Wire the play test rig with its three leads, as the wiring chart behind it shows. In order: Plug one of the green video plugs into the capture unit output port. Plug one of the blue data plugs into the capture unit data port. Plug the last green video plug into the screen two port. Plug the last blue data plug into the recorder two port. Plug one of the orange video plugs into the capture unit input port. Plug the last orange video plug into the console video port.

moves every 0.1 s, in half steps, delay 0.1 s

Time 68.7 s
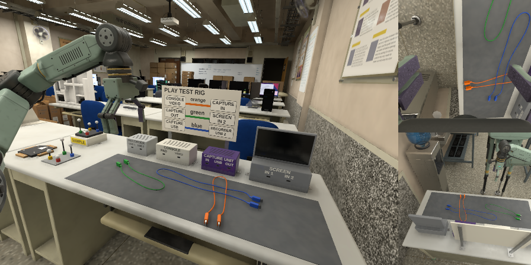C517 R448543386508600503538494592120e362519393

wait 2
R501502496496498499500
R505506491492494497500
R507510488489490496500
R511512481483488494500e494504500
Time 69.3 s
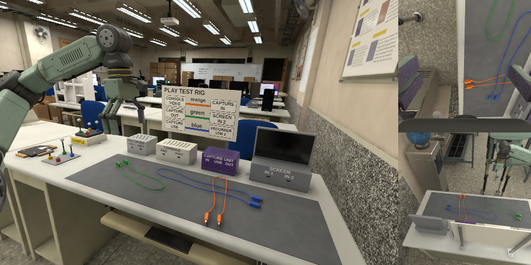C517 R449544384510600498534498594120e361521394

R513512475479484494500e490504498
R516512469472478494500e489510500
R519512466467474492500e487514501
R523510461462470492500e485516501
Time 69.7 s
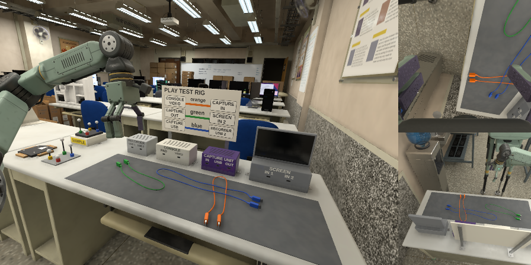C517 R452546378515597483521513597120e360521393

R525506456455464494500e485518501
R529498455449460494500e482522502
R531490456442454496500e480524501
R534482459435450502500e478524501
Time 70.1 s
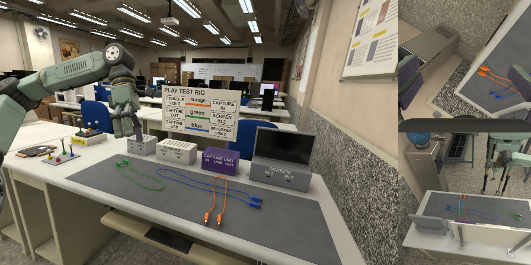C517 R458547369527586457495546589120e357525394

R538470465428448505500e478526501
R542458473420444509500e475530499
R546446485412442512500e473534499
R545438500404442518500e472528494
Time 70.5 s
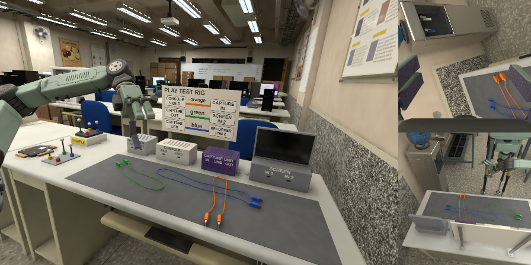C517 R467539362546556431462583542120e352530394

R542432518399446520500e470530493
R541426534397450524500e472530494
R535428543398458522500e474520490
R530428547398462522500e473512486
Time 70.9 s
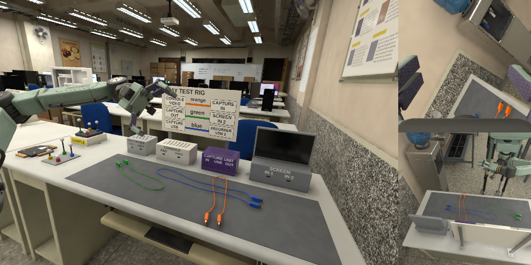C517 R476524366569511429447574459120e347535392

R521434548406470519500e475510487
R516440544411476516500e478504485
R515446540418480515500e480496484
R515452533426480515500e483492483
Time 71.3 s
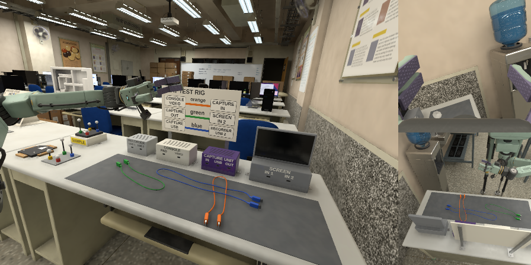C517 R481510376584479449453520414120e342536389

R519462530434476518500e484486481
R523482536446466520500e484482479
R522506544463460525500
R517526553478456530500
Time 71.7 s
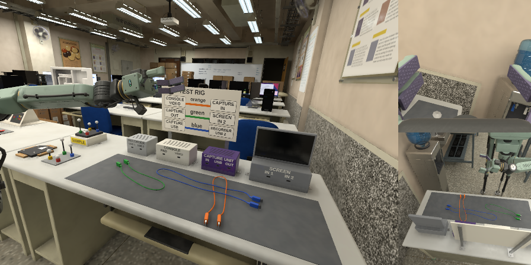C517 R486505385596478484478469408120e338531384

R505534555491454531500
R494538557500454534500e493484485
R481536557505456534500e492480482
R470538553507456534500e493482485
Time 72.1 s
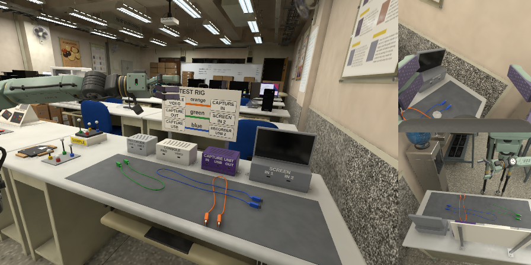C517 R486512396599499514513465407120e336528381

R458538555508456537500e495484485
R447536551508458537500e495484485
R439536544504458536500e495484485
R431534543500458534500e497484486
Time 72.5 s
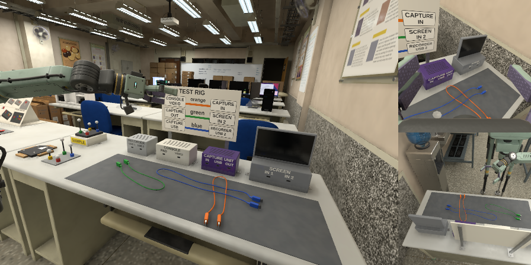C517 R476520407587523544549478416120e334525378

R422534544495458532500e495486485
R413536545488456527500e494490487
R402540547479452522500e492494488
R390546549467446514500e490498488
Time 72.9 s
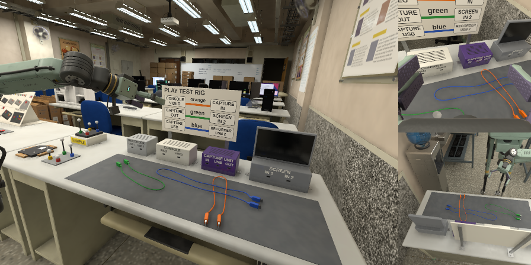C517 R458528417561544566577487438120e333523375

R381556550454438504500e488502487
R376564546446430495500e487506489
R380566537445428488500e484512490
R392564526448430485500e486514493
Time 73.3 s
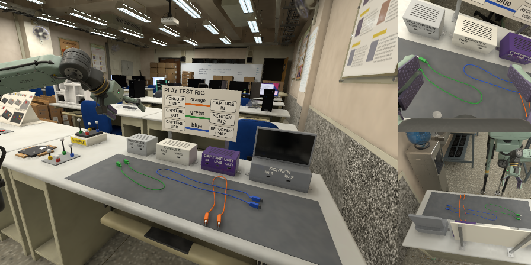C517 R432541427528568567596474487120e329525372

R408558517454436485500e488514493
R424550510461442485500e489512494
R432546505466448488500e491512495
R442540502471454492500e492512497
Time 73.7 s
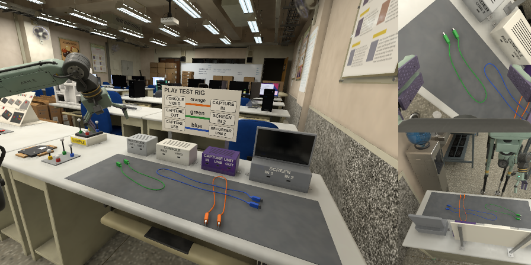C517 R412553430510586550586467540120e326529370

R451532499473460492500e492510497
R462526499479468492500
R469522497484474496500
R478516496486480497500
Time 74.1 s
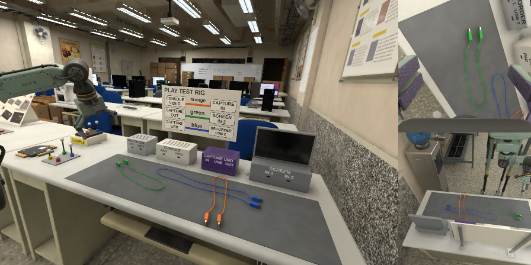C517 R402561429503594534567473569120e324532369

R484510496490486498500
R490508498494490498500
R496502500
hold
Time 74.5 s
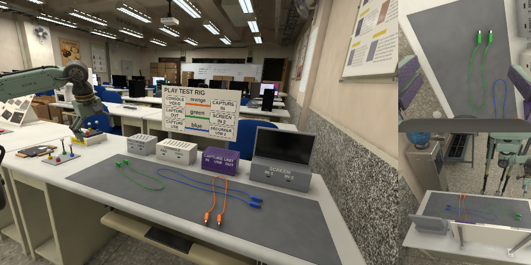C517 R399562429502596529561476575120e323532369

R500500500
hold
R500500500500500500460
R501500503499500502460
R502502505499500502460
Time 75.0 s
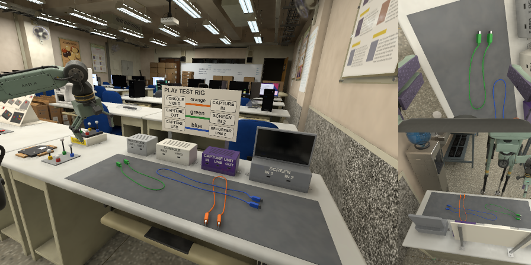C517 R399562429502596529561476575118e323532369

R506508513497500501460
R511514523494500500460
R517526540492500499460
R522536555489500500460
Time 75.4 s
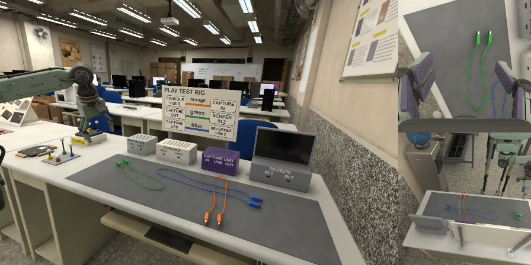C517 R402566435501597525561479576081e327533374

R525544565487500501460
R529550571485500501460
R527552565483502500460
R525554560483502500460e552520549
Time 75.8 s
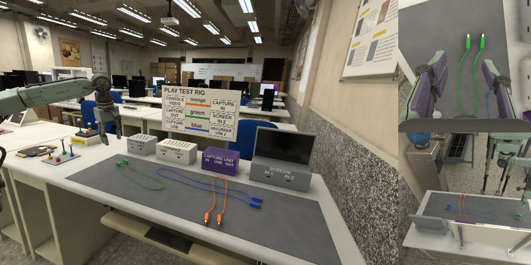C517 R407575447501599515562488578049e335536384

R519548546485500501460
R514542531484500503465
R506534517489500502500
R503524510
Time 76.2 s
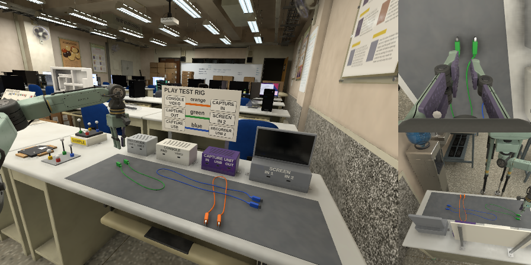C517 R411585456500600501562499578013e346541394

R501512503500500500500
R500506500
R500502500
hold
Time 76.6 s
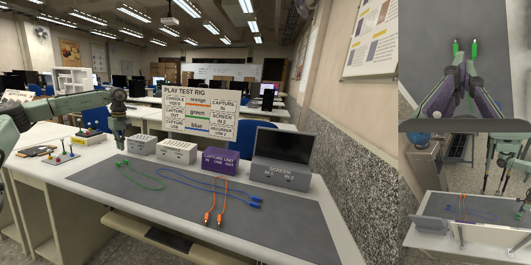C517 R411588457499600500562500579000e347543395

hold
R505522498
R508544495
R511554493498498499500e494524500
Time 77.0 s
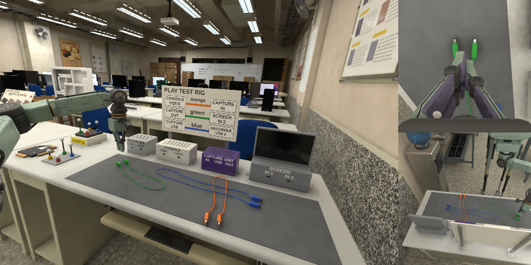C517 R412591456499600500562500578000e347544395

R509552493499498497500e494520500
R506548496
R501542498
R500534500
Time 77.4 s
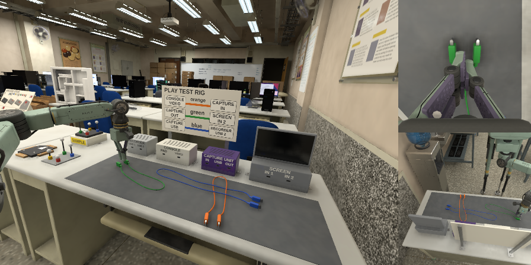C517 R413602455500600500561500579000e346549395

R502524501
R502510505
R505498508
R510492514
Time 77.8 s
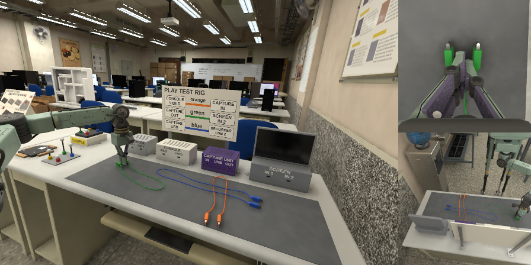C517 R413606456500600500561500579000e346552396

R515492518
R515498518
R515502518500500500524
hold
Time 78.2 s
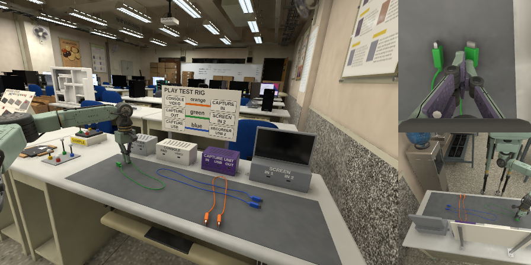C517 R417605460500600500561500579000e350552398

R503500503
hold
hold
hold
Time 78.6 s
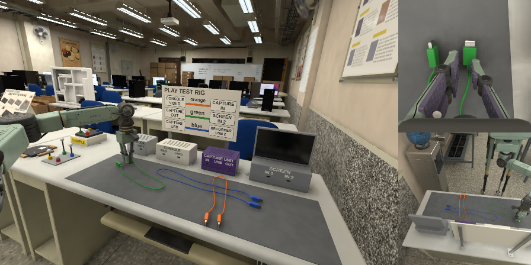C517 R417605461500600500561500579022e352552399

R500502500503500499500
R498504499517500489500e463506480
R497504497527500480500
R497500497521500484500
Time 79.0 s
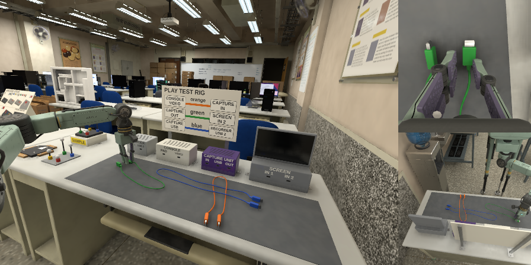C517 R417606461506600508561490579024e349553397

hold
hold
hold
R501502503512506490500
